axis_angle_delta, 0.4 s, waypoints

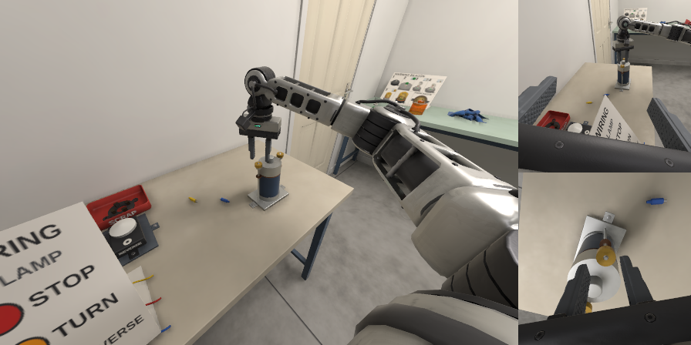R 526 -272 200, 1 0 -100, 71 71 0, 37. L 332 315 444, 45 -87 -18, -87 -40 -29, 110. Base. Head -29 36. Camera 117 -42 476, 71 -39 -59, -49 -87 0

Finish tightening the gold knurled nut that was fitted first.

right position: -0.2 0.5 -2.0; rotation: -0.01 0.00 1.00 46.7
left position: 0.1 0.0 0.0
base: 0.0 0.0 0.0
